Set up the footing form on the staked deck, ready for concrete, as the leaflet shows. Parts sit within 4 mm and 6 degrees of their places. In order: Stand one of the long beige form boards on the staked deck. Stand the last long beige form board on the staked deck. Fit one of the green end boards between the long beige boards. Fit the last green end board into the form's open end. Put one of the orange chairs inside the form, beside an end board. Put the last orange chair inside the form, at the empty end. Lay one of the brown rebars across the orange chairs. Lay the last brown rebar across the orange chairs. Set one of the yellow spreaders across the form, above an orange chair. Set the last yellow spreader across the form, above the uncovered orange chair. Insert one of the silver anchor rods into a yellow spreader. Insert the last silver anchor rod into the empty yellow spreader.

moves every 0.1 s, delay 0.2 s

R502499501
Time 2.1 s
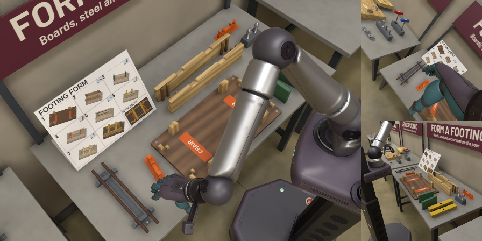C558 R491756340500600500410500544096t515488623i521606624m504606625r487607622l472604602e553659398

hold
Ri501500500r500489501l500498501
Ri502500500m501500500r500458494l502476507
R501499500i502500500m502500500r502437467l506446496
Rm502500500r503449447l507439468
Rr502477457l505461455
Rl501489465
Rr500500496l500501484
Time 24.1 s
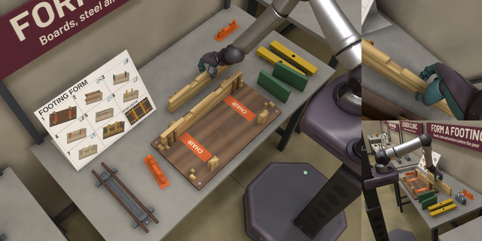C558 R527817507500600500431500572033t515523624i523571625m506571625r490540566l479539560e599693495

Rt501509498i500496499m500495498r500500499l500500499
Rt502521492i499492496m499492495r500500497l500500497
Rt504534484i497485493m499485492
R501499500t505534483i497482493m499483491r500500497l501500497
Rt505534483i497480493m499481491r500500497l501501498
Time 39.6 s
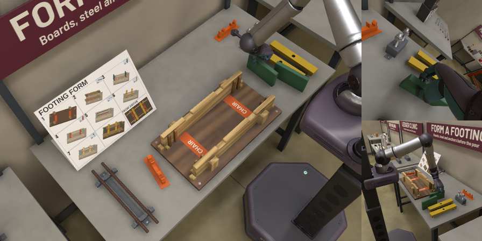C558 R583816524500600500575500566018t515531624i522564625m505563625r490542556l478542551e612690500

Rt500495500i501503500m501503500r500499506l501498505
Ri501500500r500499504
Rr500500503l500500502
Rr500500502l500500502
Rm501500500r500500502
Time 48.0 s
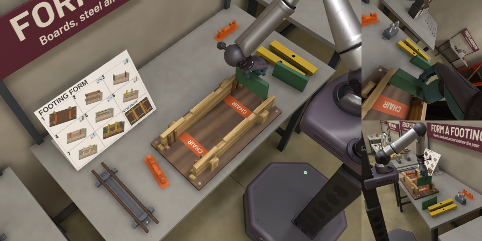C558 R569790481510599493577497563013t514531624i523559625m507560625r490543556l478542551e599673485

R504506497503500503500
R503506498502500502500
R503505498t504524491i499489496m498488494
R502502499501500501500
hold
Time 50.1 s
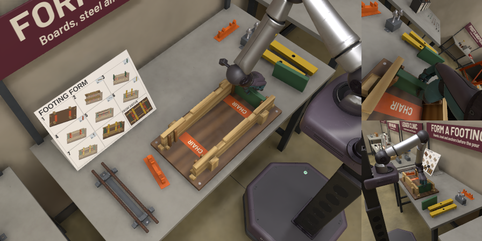C558 R570811480505600499578497562013t514531624i524559625m505560626r490543556l478542551e589688487

Rt504519493i498491497m500490495
Rt501507498i499497499m500496498
Rt500499500i500501500m500501500
Rt500497500i500503500m500503500
Rt500495500i500505500m500505500
R501500500t501493500i500510500m500509500r500500503l500498504
Rt501496500i500507500m500506500r500499504l500499503
Rr500498507l501498506
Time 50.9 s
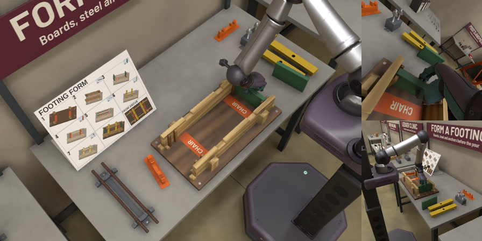C558 R570812480505600498578497562022t514527624i524563625m506565625r490543556l478542551e589688487

Rr500499504
Rr499500504l500500503
Rm501500500r500500502l500500502
Rr500500502l500500502
R501497500r500500502
R501488500r500500502
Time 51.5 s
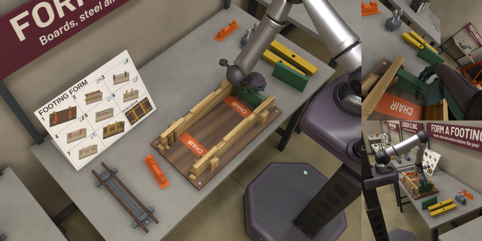C558 R570812480505600498578497562031t514524624i524569625m506569625r490541564l478539558e589688488

R502477500r500499501
R507464503500499500500
R515456507500498501500e529463498
R529459514500496501500e539460500
R542468522500495501500i500501500m500501500
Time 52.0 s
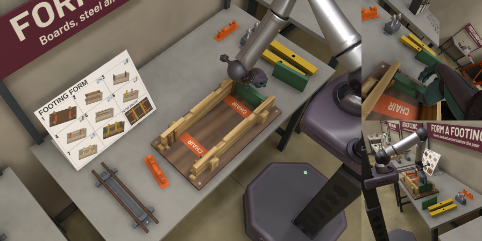C558 R571804481505600499578497563031t514524624i524569625m507569625r490540566l478539559e592683487

R551480527500494501500
R556489529500493501500
R557495530501493502500
R558499530501493502500
R558502530501493502500e542487503
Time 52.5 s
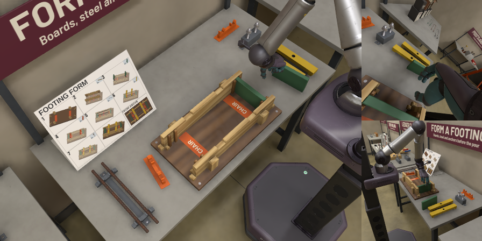C558 R588794490503600499573499569032t515524624i524570625m507570626r490540566l478539559e609668487

R557507529500493501500
R554514528500493501500
R549521525500494501500
R537527518500495501500
R524528511
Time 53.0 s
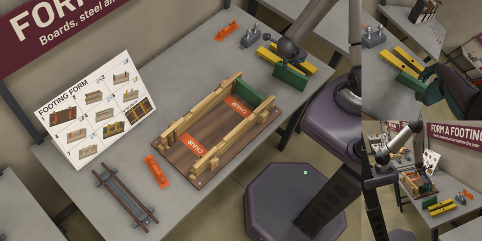C558 R611796503501600500566500575032t515524624i524570625m507570626r490540566l478539559e625663488

R512520505
hold
R502503500501500500500
hold
hold
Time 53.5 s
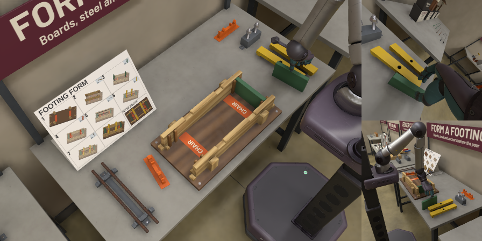C558 R619805507500600499563501578032t515524624i524570625m507570626r490540566l478539559e630670494

hold
R499511500
R499522500e497525515
R499530500
R500530499
R500521499
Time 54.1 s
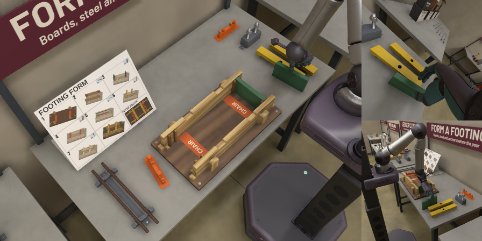C558 R619808507500600500563500578032t515524624i524570625m507570626r490540566l478539559e629673496

hold
hold
R501500499t500505501i500494500m500494500
Rt500511501i500488500m500488500
Rt500506500i500494500m500494500
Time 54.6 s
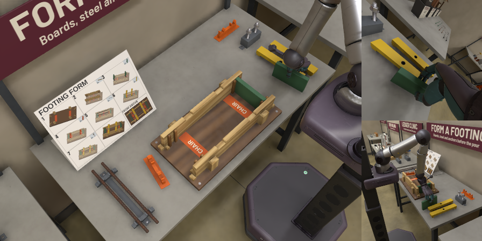C558 R619816507500600500563500578032t515524624i524570625m507570626r490540566l478539559e628682501

Rt501511497i499494499m499494498r500500499
Rt503523491i498490496m499490495r500500497l501500498
Rt504534484i497483493m499483491
Rt505535483i497481492m499482491r500500497l501500497
Rt505535483i497480492m499481491r500500497
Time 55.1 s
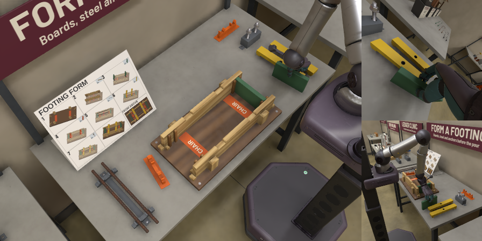C558 R619816507500600500563500578015t515533624i523562625m506562625r490540565l479539559e628682501

Rl501500498
Rr500500497l500500498
Rt504535483i498482492m496482491l500500498
Rt503533484i499483493m496483492r500501497l500500498
Rt503531486i499484494m497484493l500501498
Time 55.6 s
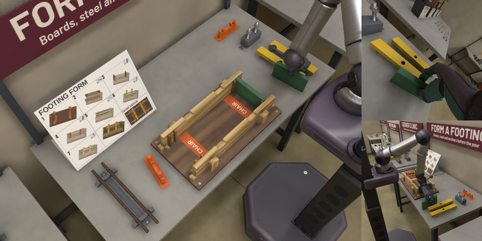C558 R619816507500600500563500578013t515533624i522561625m509561625r490540560l479539555e628682501

R500492499t503530487i499485494m499485493r500501498l500501498
R500481499t503529487
R501464499t503528488i497487495m498485493r499501499l500501499
R501449500t503527489m497486493e513449470
R500438499r499501499l500501499
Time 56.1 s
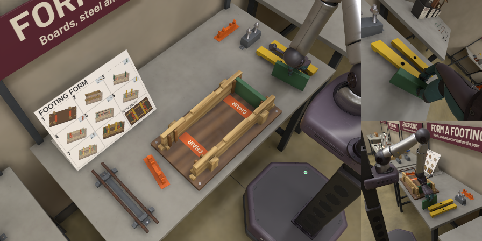C558 R619813507500600500563500578013t515533624i524560625m508561625r490541557l479540552e628680500

R498432497500499500500t503526489r500501499
R493437492500494500500t503528488r500502499
R483449485500487500500t503529487i499485494m500486493
R475464478500481500500t503530486m500485492
R469477475500477500500t503531486i498484494
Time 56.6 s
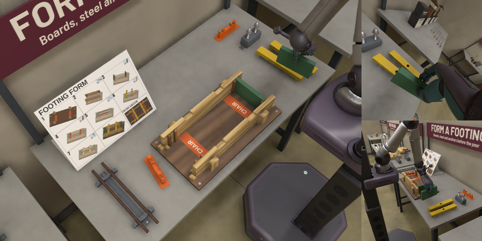C558 R617788506500600500560500580013t515533624i523561625m506561625r490543556l478542551e633656483

R468487473500476499500i497485494e493489485
R468493473500475499500
R468496473500475500500
R468497474500476500500
R468499473499476500500
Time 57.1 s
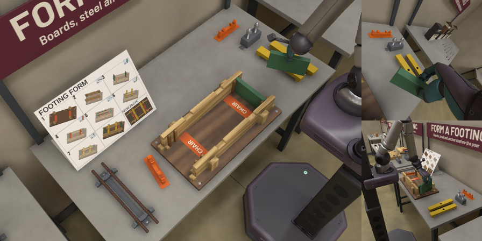C558 R605780496501600500532499595013t514533624i523561625m507561625r490543556l478542551e631647472

R467499473499476499500
R468500473500475499500
R468499473500475500500
R468499473500476500500e488504502
R468499473500476500500
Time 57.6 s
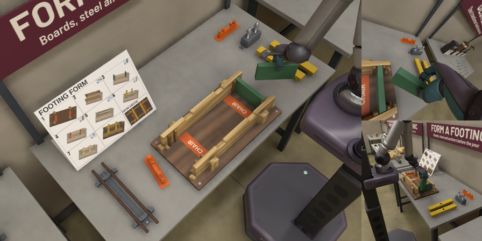C558 R591780485502600500498500600013t514533624i523561625m507561625r490543556l478542551e625647471

R468499473500476500500
R468499473500475500500
R468499472500476500500
R469499473500476500500
R469499473500476500500
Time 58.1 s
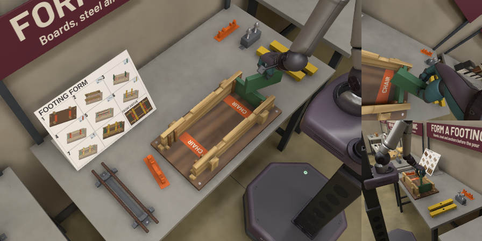C558 R577780474503600501464500593013t514533624i523561625m507561625r490543556l478542551e619649471

R468499473500475500500e487505500
R468499473500475500500e488505500
R468499473501476500500e487506501
R469499473501476500500
R469499473501476500500
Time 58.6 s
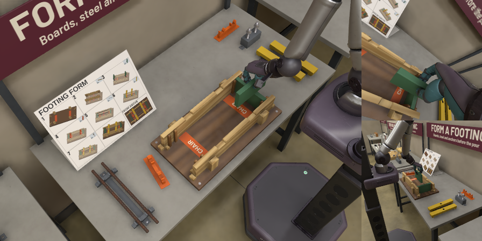C558 R564780464503600502434500575013t514533624i523561625m507561625r490543556l478542551e613650471

R468499473500475500500
R468499473500475500500
R468499474500476500500
R469499474501476500500e487506499
R469499474501476500500e487506499
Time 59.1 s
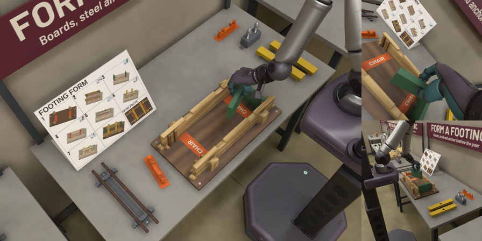C558 R550780453502600504412500548013t514533624i523561625m507561625r490543556l478542551e608652470

R469498473501476500500e486506498
R469498473500476500500
R469498473500476500500
R469499474500475500500
R469499474501475501500
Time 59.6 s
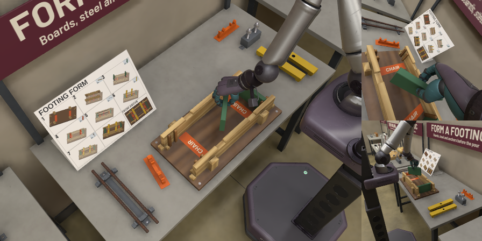C558 R537780442501600506401500516013t514533624i523561625m507561625r490543556l478542551e602654468

R469499474501476501500
R469499474500476501500
R469499474500476500500
R469499474500476500500
R469500474501476501500
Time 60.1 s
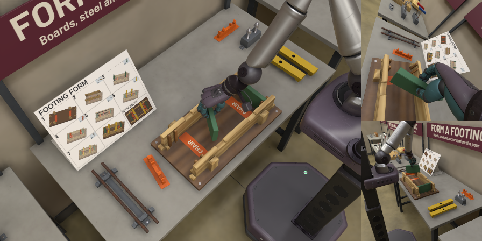C558 R523780431499600507402500481013t514533624i523561625m507561625r490543556l478542551e594656464

R469501474501475501500
R469502474500476501500
R469504474500476501500
R473507476500478501500
R478511480501482501500
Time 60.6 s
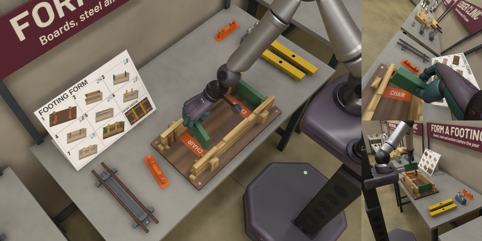C558 R509781421496600507414500449013t514533624i523561625m507561625r490543556l478542551e584659457

R485510487500487500500
R492506493500493500500
hold
hold
R502499499500500501500
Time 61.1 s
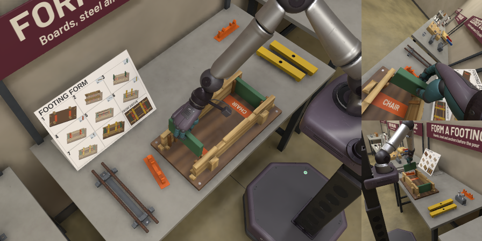C558 R501785414495600506427500432013t514533624i523561625m507561625r490543556l478542551e576666453

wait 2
R501499500
hold
R502501501500502501500
R502503501500503501500
R503506501
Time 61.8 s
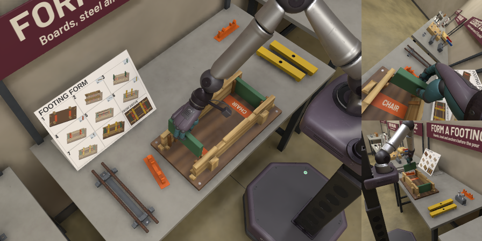C558 R501785414494600506427500432013t514533624i523561625m507561625r490543556l478542551e576666453

R502508500t504530486m498483492
R502509500
R502509500
R503506499
R503502498
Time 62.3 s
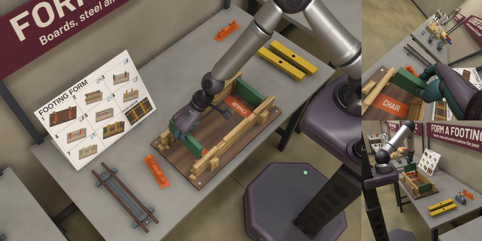C558 R501788414493600506425499433013t514533624i523561625m506561625r490543556l478542551e575669455

R503500498499500500500
R503500498
R501501500498500498500
R500503502497500497500
R498504503496500496500e495506498
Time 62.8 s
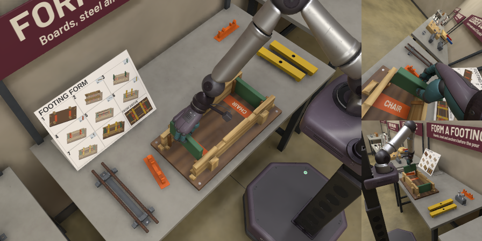C558 R502790414494600506425499433013t514533624i523561625m506561625r490543556l478542551e574670457

R499506504495500496500e495508500
R499506503
R499506503
R500504502499500499500
hold
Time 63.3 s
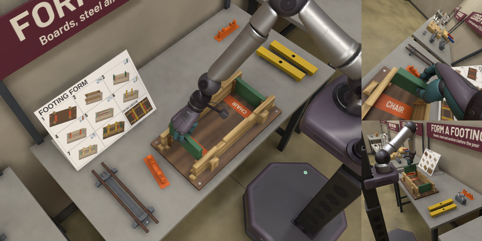C558 R501792414498600501425499433013t514533624i523561625m506561625r490543556l478542551e573673456

hold
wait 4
R502499501
hold
hold
hold
